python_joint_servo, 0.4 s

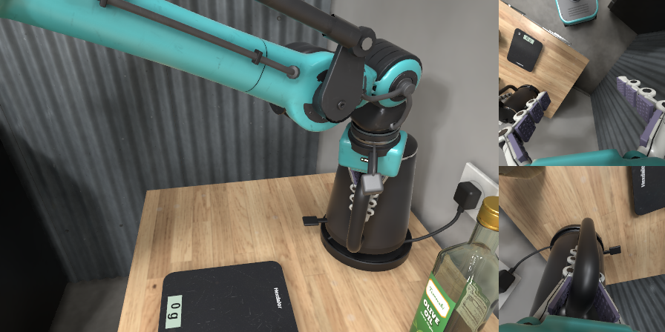R joints 30 74 116 8 81 -41, 723 -537 144, 20 4 -98, -18 98 0, 1. L joints -22 33 91 0 90 22, 611 -58 476, 0 0 -100, 0 100 0, 116. Torso joints 405. Camera 250 -677 531, 65 53 -54, 61 -79 -3
right.servo_j([0.522, 1.289, 2.019, 0.134, 1.412, -0.713])
right.gripper.move(0.001)
left.servo_j([-0.385, 0.576, 1.582, -0.001, 1.568, 0.386])
left.gripper.move(0.116)
torso.move(0.405)

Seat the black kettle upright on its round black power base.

right.servo_j([0.533, 1.315, 2.058, 0.168, 1.385, -0.727])
right.gripper.move(0.000)
